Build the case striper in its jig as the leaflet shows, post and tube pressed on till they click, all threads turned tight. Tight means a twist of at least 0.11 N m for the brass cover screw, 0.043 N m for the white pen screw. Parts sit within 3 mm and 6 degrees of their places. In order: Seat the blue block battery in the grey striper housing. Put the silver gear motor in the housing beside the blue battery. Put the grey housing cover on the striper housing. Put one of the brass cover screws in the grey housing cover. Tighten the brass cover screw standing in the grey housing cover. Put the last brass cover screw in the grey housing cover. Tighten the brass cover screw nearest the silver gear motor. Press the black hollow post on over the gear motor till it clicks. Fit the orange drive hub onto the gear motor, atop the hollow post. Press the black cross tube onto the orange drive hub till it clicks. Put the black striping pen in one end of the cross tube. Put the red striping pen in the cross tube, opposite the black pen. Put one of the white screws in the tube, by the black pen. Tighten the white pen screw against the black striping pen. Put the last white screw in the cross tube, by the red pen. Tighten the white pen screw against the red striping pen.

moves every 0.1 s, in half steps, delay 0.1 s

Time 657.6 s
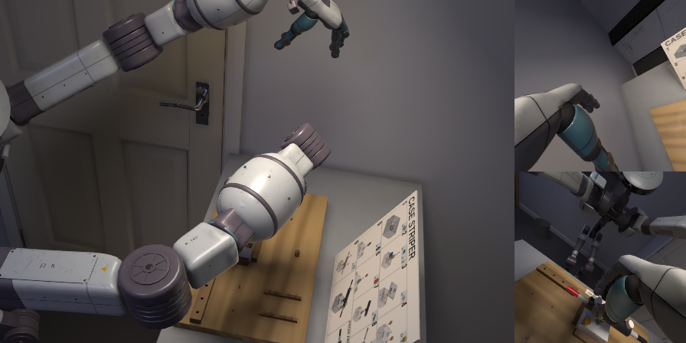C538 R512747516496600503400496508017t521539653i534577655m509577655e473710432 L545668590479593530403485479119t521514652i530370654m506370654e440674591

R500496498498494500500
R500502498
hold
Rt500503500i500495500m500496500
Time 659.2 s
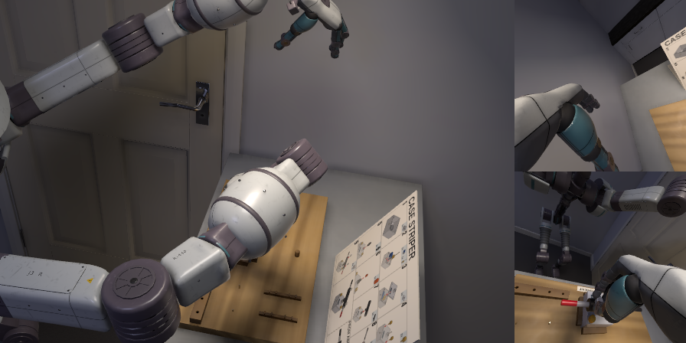C538 R512747515497600502422496563005t521544653i534569655m509571654e469705419 L545668590479593530403485479119t521514652i530370654m506370654e440674591

R498502498504608501500t502508498i499495498
R498502500504604499500e443464398
R498504500504596499500
R498502502502588498500e451446442
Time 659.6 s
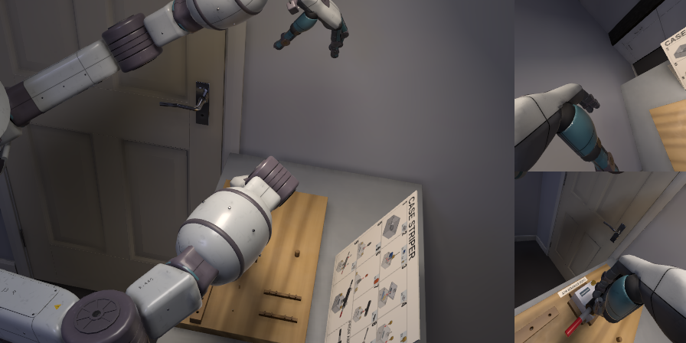C538 R511747515499600503485496599005t521544653i534569654m509570654e460700398 L545668590479593530403485479119t521514652i530370654m506370654e440674591

R498502502502580500500
R498502502502572498500e460430476
R498502500502570498500
R498502500500568498500
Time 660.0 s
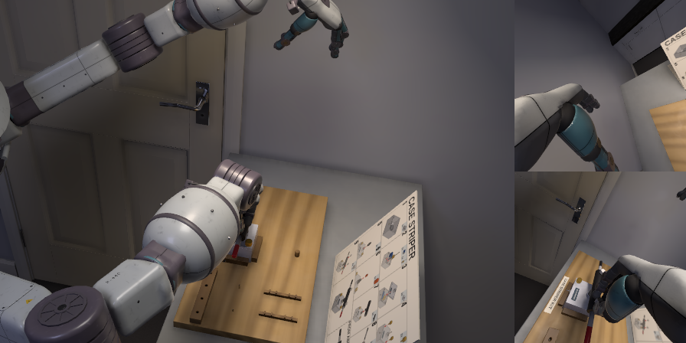C538 R511747515500600504539496592005t521544653i534569654m509570654e451688389 L545668590479593530403485479119t521514652i530370654m506370654e440674591

R498502502500564500500e480444511
R498502502500562500500e496480509
R500502500500566500500e513514508
R500502502498574498500e531536520
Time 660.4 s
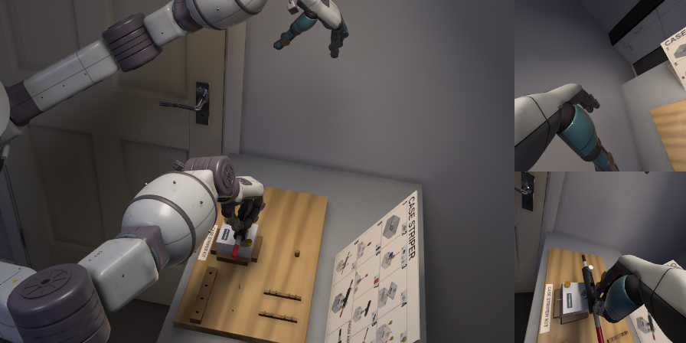C538 R511747515501600504576497565005t521544653i534569654m509570654e447678390 L545668590479593530403485479119t521514652i530370654m506370654e440674591

R500502502498582498500e545550535
R499502504498592500500e552542558
R502504502498602500500
R501502504498608500500
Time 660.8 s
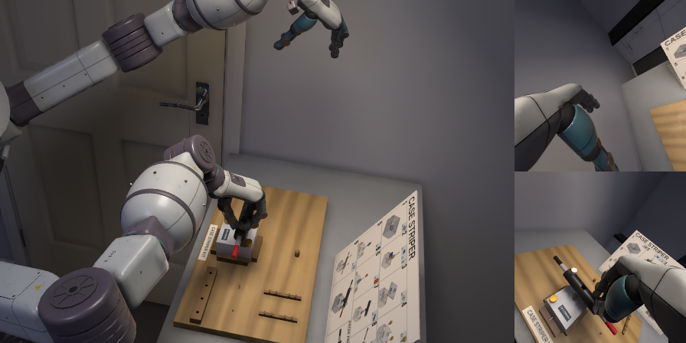C538 R510747516502600503599498511005t521544653i534569654m509570654e454686396 L545668590479593530403485479119t521514652i530370654m506370654e440674591

R501500504496608499500e537466621
R502500502496608501500e528458627
R504500503496606501500e522464624
R502500502496590501500t503509498i499496499m499496498
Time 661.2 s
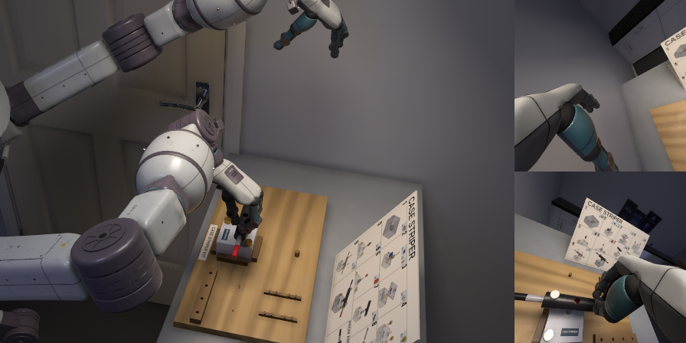C538 R511747516502600501580499440005t521544653i534569654m509570654e462680418 L545668590479593530403485479119t521514652i530370654m506370654e440674591

R502500500496566501500e509484573
R500500498496538501500
hold
hold
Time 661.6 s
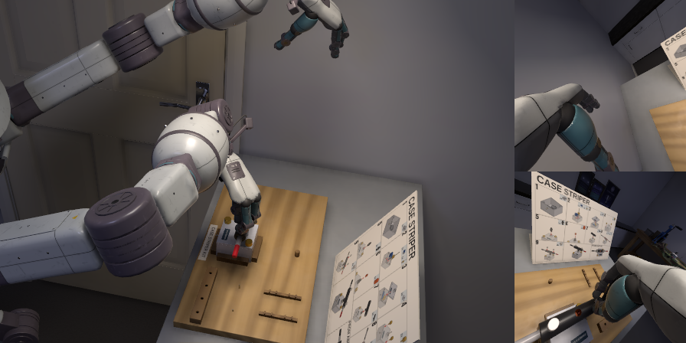C538 R511747516501600499549498413005t522544653i534569655m508570654e464677433 L545668590479593530403485479119t521514652i530370654m506370654e440674591

hold
R500500500500494500500t502507498i499497499m500498499
R500500500502486500500t501503499i500499499m500499499
R500498498500470500500t500499500i500501500m500501500e491492472
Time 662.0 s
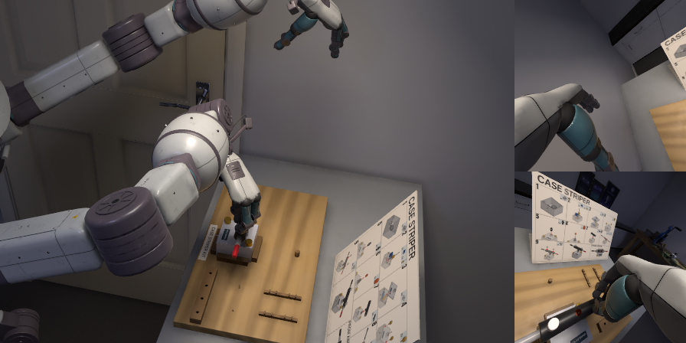C538 R511747516501600499551498414005t522544653i534570655m508570654e464677434 L545668590479593530403485479119t521514652i530370654m506370654e440674591

R500494498500454500500
R498496498500428500500t500499500i500501500m500501500e482496432
R499500496500408500500i500501500m500501500
R499500496502396498500t500498500i500503500m500503500e479542378
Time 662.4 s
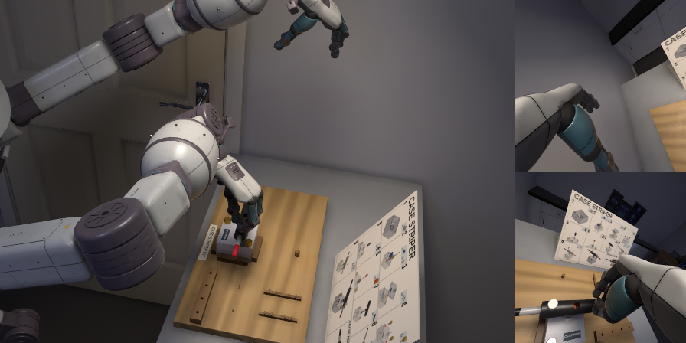C538 R511747516501600499580498441008t522542654i534571655m508571654e462676425 L545668590479593530403485479119t521514652i530370654m506370654e440674591

R498500498502394498500t500495499i500506500m500506500e480566372
R499502496502392498500t500496500
R500500498502394498500t500499500
R500498498504402501500i499501500e469552411
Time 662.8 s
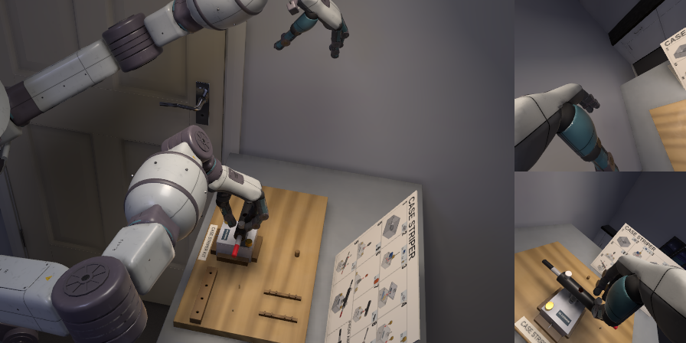C538 R511747515503600500599497511018t522538653i534577655m508576654e457686402 L545668590479593530403485479119t521514652i530370654m506370654e440674591

R500498498504410501500
R500498498504416501500
R502500498504420501500e492546466
R504502501504422501500
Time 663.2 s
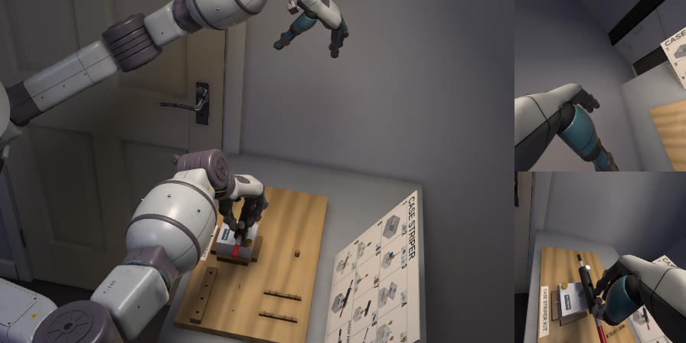C538 R510746515502600502574497567018t522539653i533577655m508577654e453696388 L545668590479593530403485479119t521514652i530370654m506370654e440674591

R504502501504424501500
R504502501502424500500e518546511
R504500501502424500500
R502500502502420502500
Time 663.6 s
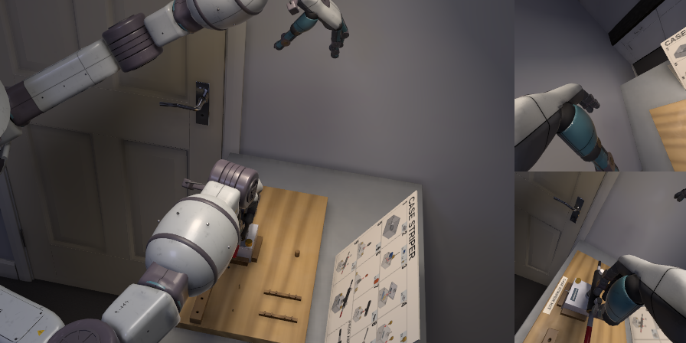C538 R511746515501600504529496596018t522539653i533577655m508577654e454705387 L545668590479593530403485479119t521514652i530370654m506370654e440674591

R502502500500414502500e539546554
R504502501500408502500
R504500503500400502500e548526592
R501500504500394502500
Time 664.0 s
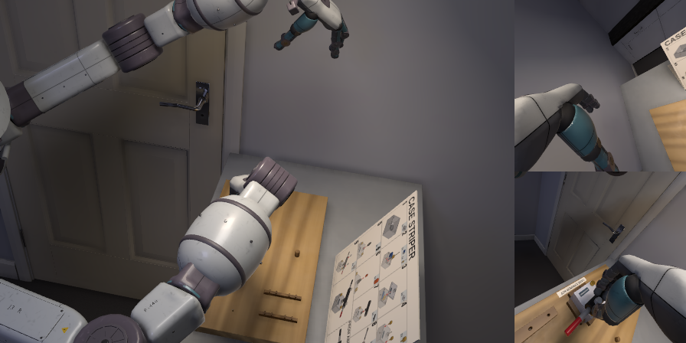C538 R512747515499600505469495595018t522539653i533577655m508577654e462713397 L545668590479593530403485479119t521514652i530370654m506370654e440674591

R499500504498392500500e546496618
R499502504498394500500e539482621
R499498504496394499500
R499496506496404501500e521480607
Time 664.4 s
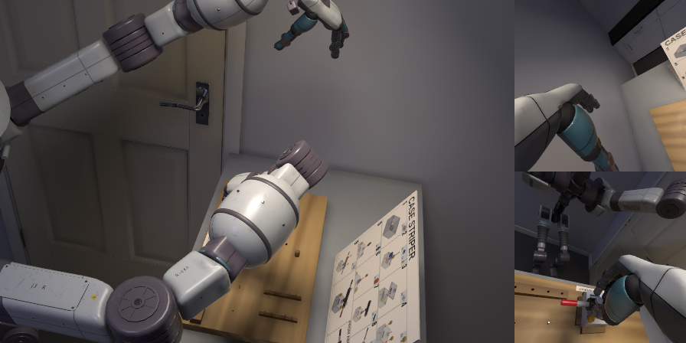C538 R512747515497600505412495548018t522539653i533577655m508577654e470714418 L545668590479593530403485479119t521514652i530370654m506370654e440674591

R499500506496424501500e511456583
R500498502496450499500e499440549 Le500500498
R500496500498476500500
hold
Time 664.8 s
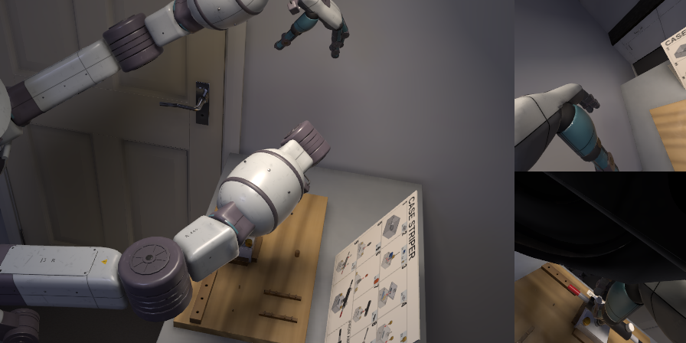C538 R512747516496600502400496503018t522539653i533577655m508577654e473707434 L545668590479593530403485479119t521514652i530370654m506370654e440674591

hold
hold
R500502500t500504500i500496500m501498501
R500502500t500505500i500495500m501496501
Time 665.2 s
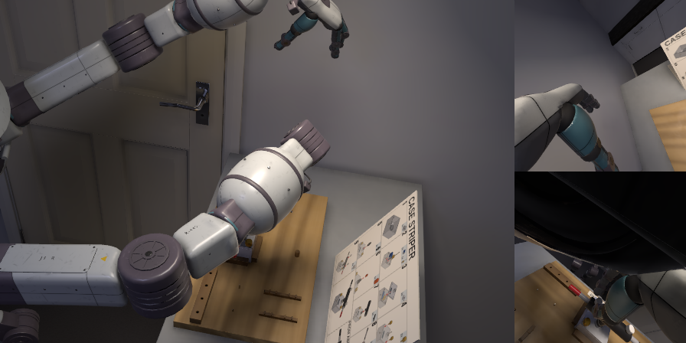C538 R512747516496600502400495502017t522539653i533577655m509577654e473706436 L545668590479593530403485479119t521514652i530370654m506370654e440674591

R500502500t499505500i500495500m500495500
R500504500t499505500i500494500m500494500
Rt499500500i500494500m500494500
R500502500500504500500t500502499i500499499m500499499
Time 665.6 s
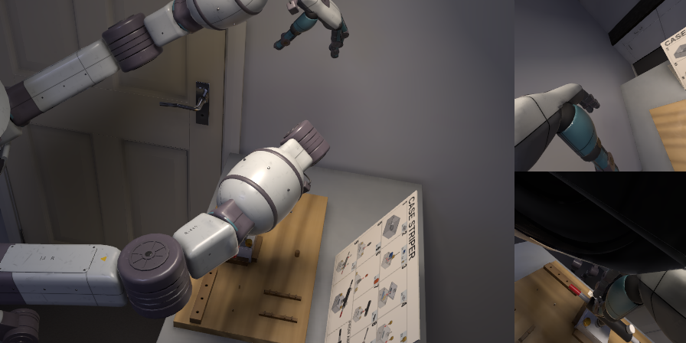C538 R512747516496600502400496502007t521544654i534571655m509571655e473706436 L545668590479593530403485479119t521514652i530370654m506370654e440674591

R500502500500522500500t501507498i499499499m500499498e497494481
R500504498500544500500t501511497i499498499m499498498
R501502496500572500500t501509498i499497499e487498428
R500504498500594502500t501506498
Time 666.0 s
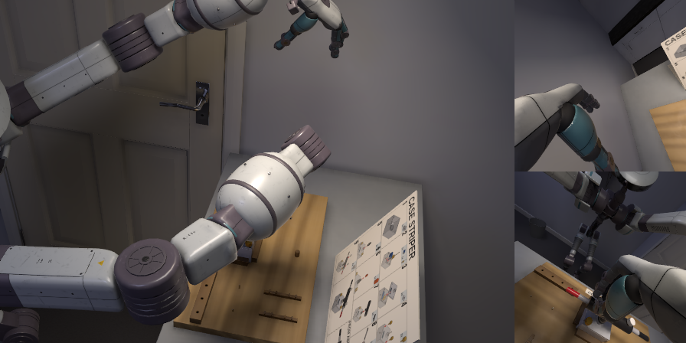C538 R512747516496600502403496523006t522545653i533571655m509571654e472705432 L545668590479593530403485479119t521514652i530370654m506370654e440674591

R500502498502606500500t501507498i499496498e468496384 Le498498502
R498504498502608500500t501508497i499495498m500497498e457492376
R498502498504608501500m500497499e449480379
R498502498504606501500
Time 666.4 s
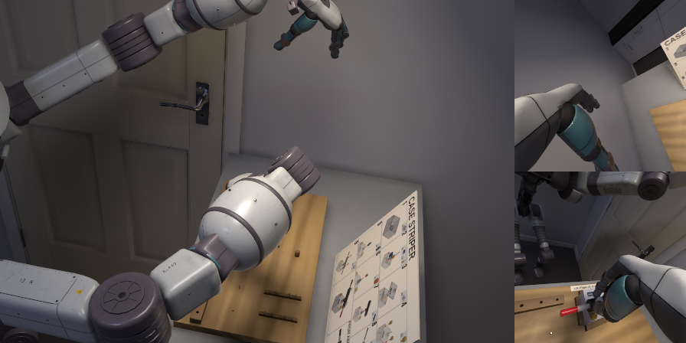C538 R512747515497600502443497582005t522545653i533571654m508570654e466704411 L545668590479593530403485479119t521514652i530370654m506370654e440674591

R498502500504598499500e445464409
R498502502502592498500m500498499
R498502502502584498500e452438451
R498502502502576498500
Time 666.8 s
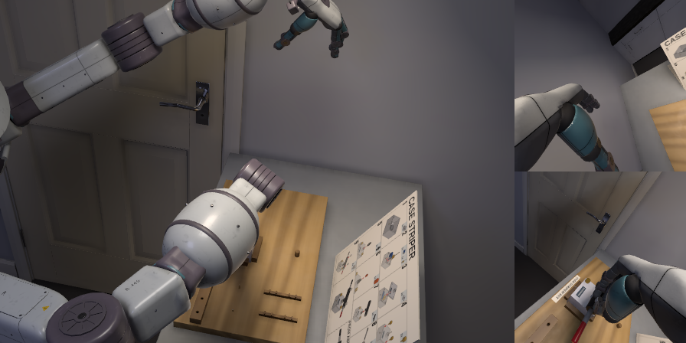C538 R511747515499600503508497600005t521545653i533571654m509570654e456696393 L545668590479593530403485479119t521514652i530370654m506370654e440674591

R500502502502570498500
R500502502502568500500e465422500
R500500502500566500500e472428509
R500500502498564500500e488462510
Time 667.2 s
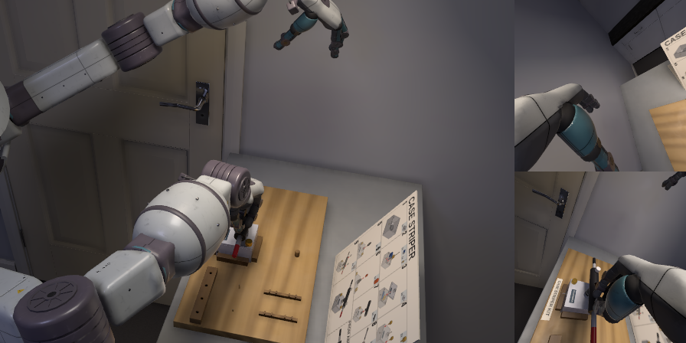C538 R511747515500600504555496583005t521545653i533571654m509570654e448682389 L545668590479593530403485479119t521514652i530370654m506370654e440674591

R500502500498564498500e505500507
R500502500500570498500e522526514
R502500502500578500500e536538527
R501502504498586500500e551552544
